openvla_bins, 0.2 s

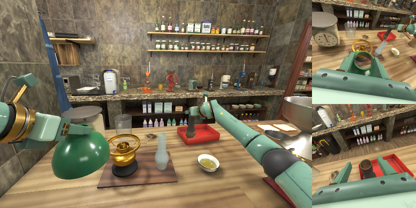R 229 50 778, -11 13 99, 99 -4 12, 76. L -218 69 352, 28 26 93, 95 9 -31, 56. Base. Head -23 17. Camera 489, 0 -96 -30

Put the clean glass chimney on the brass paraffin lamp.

122 113 100 125 121 125 175 128 128 128 128 128 128 107 128 128 128 128 128
